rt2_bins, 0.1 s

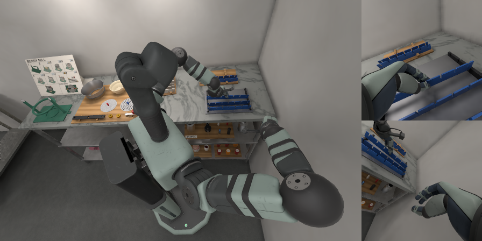R 482 -134 183, 14 9 -99, 85 49 17, 14, tips 13 26 105, 20 53 106, 5 52 106, -9 34 55. L 581 213 50, 43 -31 -85, -50 -87 6, 0, tips 12 -33 105, 21 -44 106, 6 -46 106, -8 -34 53. Base. Camera 20 -328 862, 21 55 -81, 85 -51 -13

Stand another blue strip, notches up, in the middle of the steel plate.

0 128 128 128 128 128 128 210 128 128 128 128 128 128 128 128 128 128 128 128 128 128 126 128 128 128 255 128 128 128 128 128 128 128 128 128 128 128 128 128 128 128
